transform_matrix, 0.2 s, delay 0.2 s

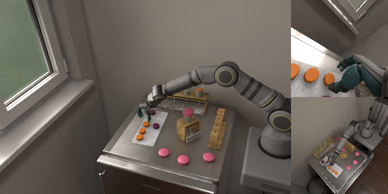R 675 -43 57, 0 0 -100, 92 -40 -1, 46, tips 12 10 105, 18 68 105, 3 69 106. Base. Camera 177 933 906, 37 -75 -55, -92 -39 -8
matrix: 0.399 0.917 -0.004 0.675 0.917 -0.399 0.003 -0.043 0.001 -0.005 -1.000 0.057; gripper: 0.046; thumb: 0.012 0.010 0.105; index: 0.018 0.068 0.105; middle: 0.003 0.069 0.106
base: 0.000 0.000 0.000

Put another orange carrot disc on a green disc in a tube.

matrix: 0.399 0.917 -0.002 0.674 0.917 -0.399 0.004 -0.044 0.003 -0.003 -1.000 0.051; thumb: 0.012 0.011 0.105; middle: 0.003 0.068 0.105
